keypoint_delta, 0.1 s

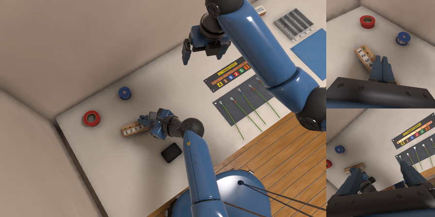R 116 604 389, -5 100 3, 98 4 20, 94. L -74 827 261, -72 61 33, 44 2 90, 5. Camera 876, 0 94 35, 100 0 0

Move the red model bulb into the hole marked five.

R500500500 L500502500503500504499499496
